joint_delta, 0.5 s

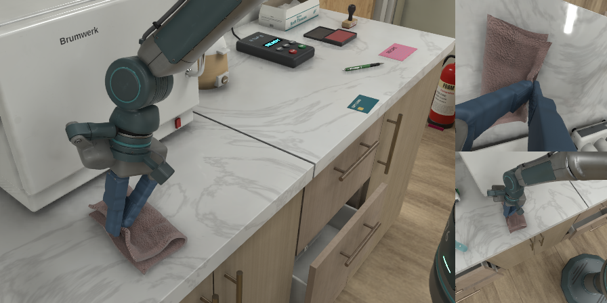R joints -8 53 81 23 35 26, 712 157 28, 17 25 -95, 55 78 30, 0. Torso joints 277. Camera 390 641 557, 22 -79 -57, -96 -26 0

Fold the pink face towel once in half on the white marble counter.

R500503501503496497500
